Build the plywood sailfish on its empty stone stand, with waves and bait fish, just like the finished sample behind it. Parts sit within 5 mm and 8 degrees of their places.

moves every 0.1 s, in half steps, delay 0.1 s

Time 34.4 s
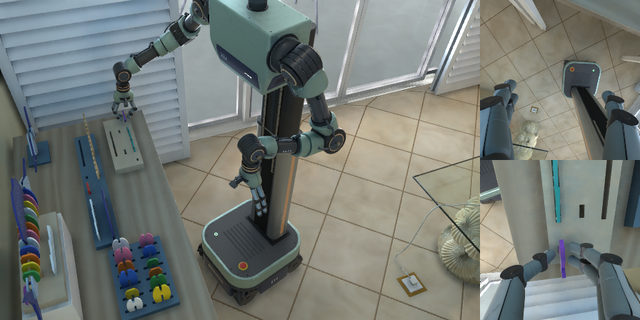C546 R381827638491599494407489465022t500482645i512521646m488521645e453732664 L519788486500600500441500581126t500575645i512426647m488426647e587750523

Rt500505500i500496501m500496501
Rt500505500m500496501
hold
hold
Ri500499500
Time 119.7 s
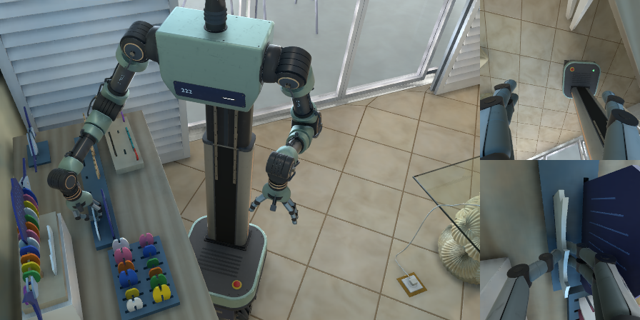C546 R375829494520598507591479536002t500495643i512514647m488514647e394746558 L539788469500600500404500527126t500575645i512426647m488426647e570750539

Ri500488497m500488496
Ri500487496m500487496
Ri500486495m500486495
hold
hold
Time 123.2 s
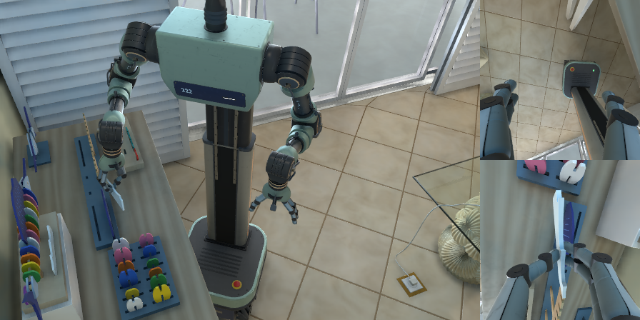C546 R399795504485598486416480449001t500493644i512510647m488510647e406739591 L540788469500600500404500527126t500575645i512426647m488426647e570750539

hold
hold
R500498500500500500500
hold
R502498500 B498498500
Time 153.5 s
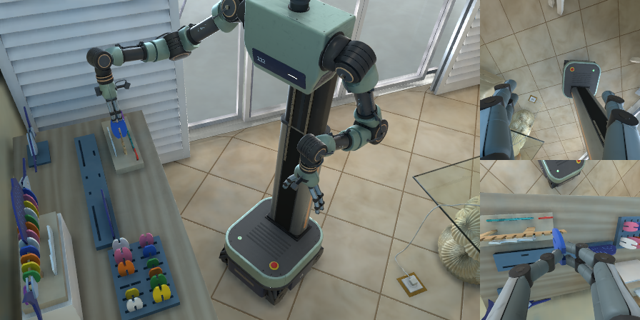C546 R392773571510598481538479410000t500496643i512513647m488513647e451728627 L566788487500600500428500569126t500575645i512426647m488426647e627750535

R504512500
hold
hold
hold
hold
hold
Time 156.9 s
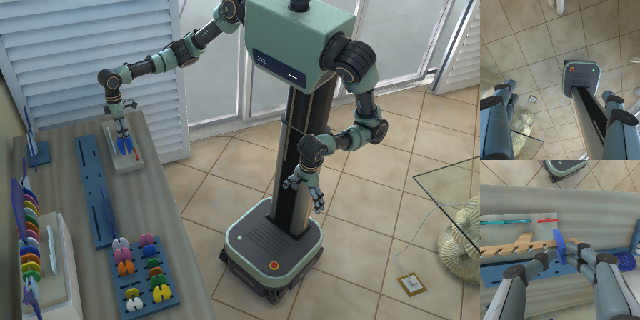C546 R394795572508598480539479410012t500486646i512515647m488515647e457734627 L566788487500600500428500569126t500575645i512426647m488426647e627750535

hold
R502470500t500501500
R500442498500502500500
R492428496500510500500
R482438492500520500500
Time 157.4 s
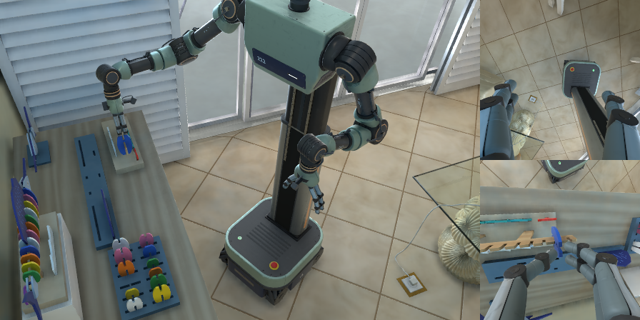C546 R394786571507598480537479409011t500488646i512515647m488515647e455732629 L566788487500600500428500569126t500575645i512426647m488426647e627750535

R472482488500530500500
R462532485500536500500
R460564483500540498500
R460564483500540500500
R464556485502534500500
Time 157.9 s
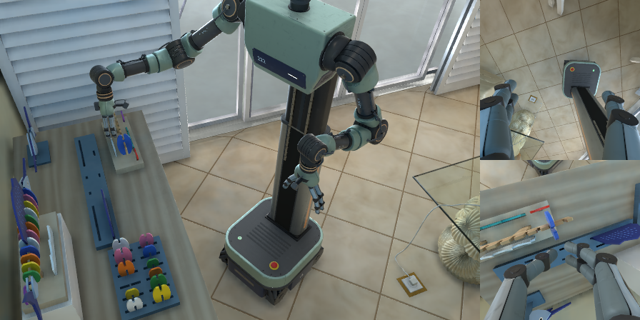C546 R384793568502598479507478403010t500488646i512515647m488515647e453733619 L566788487500600500428500569126t500575645i512426647m488426647e626750535

R472546490502528500500
R486524494500518502500
R498508500
hold
hold
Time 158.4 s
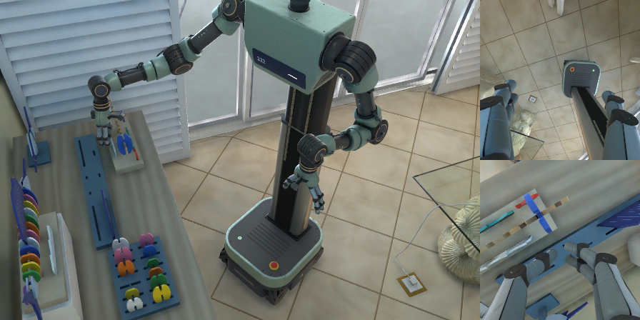C546 R380799566498598479494479402010t500488646i512515647m488515647e452733613 L566788487500600500428500569126t500575645i512426647m488426647e627750535

B500500501
B504504508
B510510522
B517518539
B522525554
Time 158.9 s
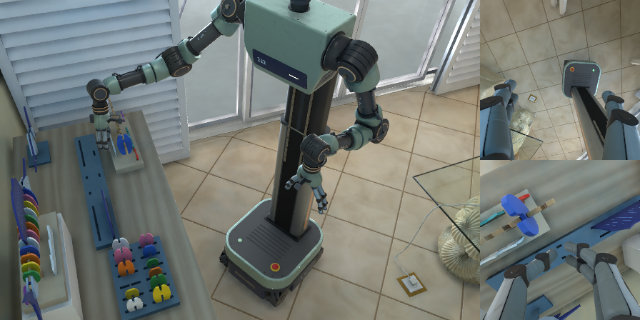C546 R381799552500598478499478402010t500488646i512515647m488515647e451733602 L571788484500600500424500565126t500575645i512426647m488426647e629750533

B527531565
R504496492 B530535572
B531536575
B529535573
R502496508 B527532569
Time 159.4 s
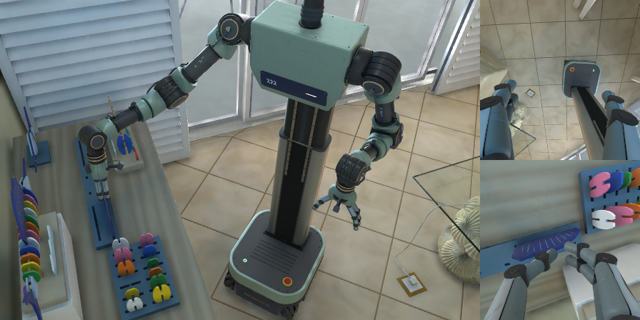C546 R397800484505598480523479405010t500488646i512515647m488515647e452733551 L598789465500600500411500545126t500575645i512426647m488426647e642750528

B524528559
B518521545
B512513529
B505505514
hold
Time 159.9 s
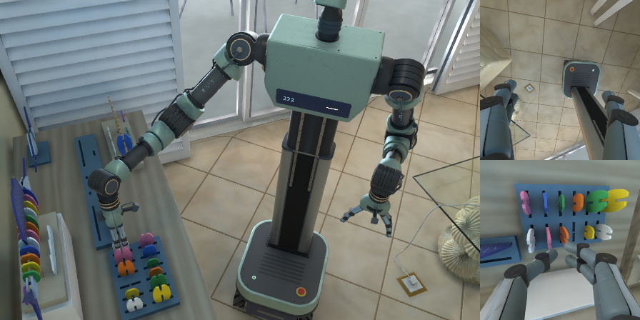C546 R415799448507598481537480409010t500488646i512515647m488515647e459733523 L616789458499600501405499531126t500575645i512426647m488426647e650749528

hold
hold
hold
hold
hold
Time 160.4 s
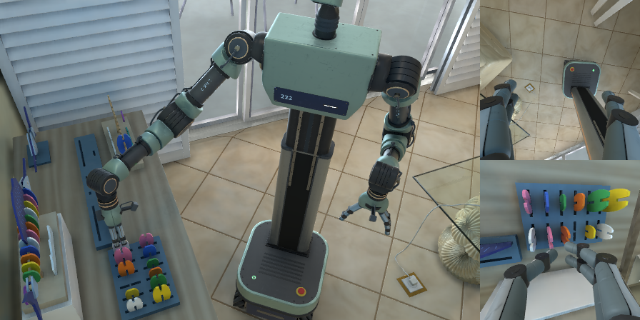C546 R413800450508598480536479409010t500488646i512515647m488515647e458733523 L615788459500600500405500531126t500575645i512426647m488426647e649750528

hold
hold
hold
hold
R494522510500502500500
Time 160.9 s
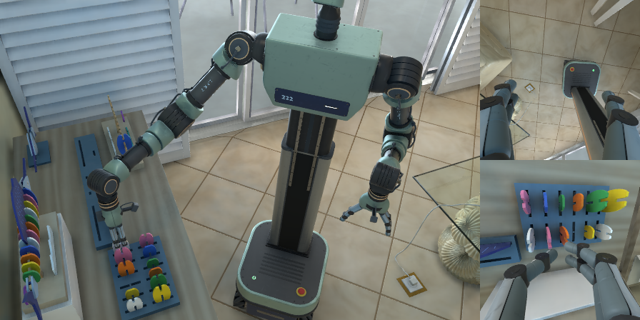C546 R413799450508598480536479409010t500488646i512515647m488515647e458733523 L615788459500600500405500531126t500575645i512426647m488426647e650750528

R486546518500504500500
R490562516
R496562508
R500550504
R502532504
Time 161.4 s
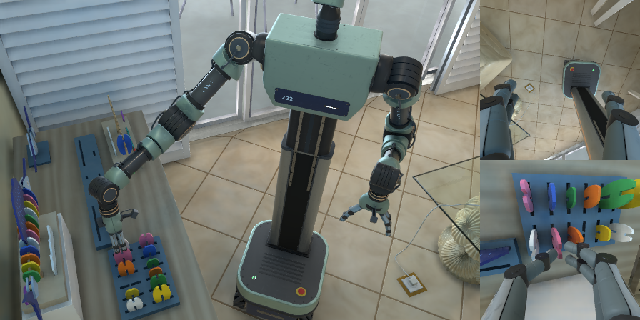C546 R411814452508598480535479409010t500488646i512515647m488515647e460732518 L615788459500600500405500531126t500575645i512426647m488426647e650750528

R502514506
R502502504
hold
hold
Rt500510496i500496500m500496500
hold
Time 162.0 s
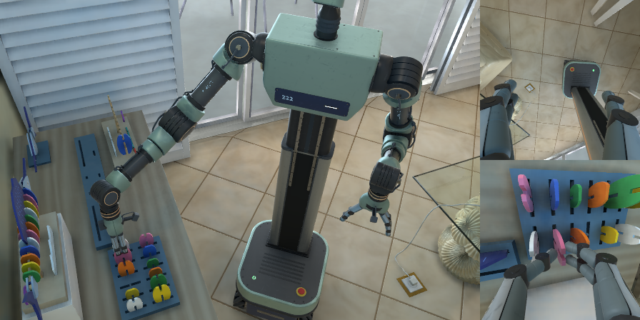C546 R411816452507598480535479409008t500490645i512514647m488515647e460732517 L615788459500600500405500531126t500575645i512426647m488426647e650750528

Ri500497500
Rt500507497i500497499m500497499
Rt500508497i500495498m500495499
Ri500493497m500493498
Ri500491496m500491497
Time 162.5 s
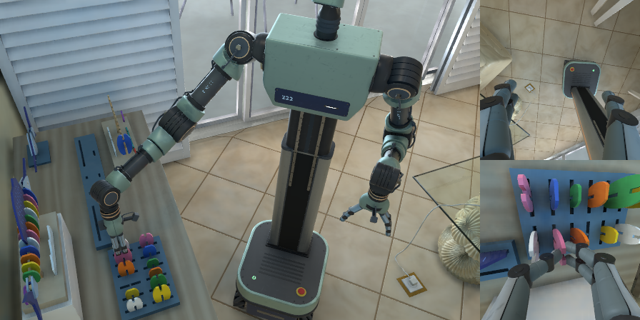C546 R411816452507598480535479409001t500495643i512514647m488513647e460732517 L615788459500600500405500531126t500575645i512426647m488426647e650750528

Ri500489495m500490496
Ri500487495m500489496
hold
hold
R500464502
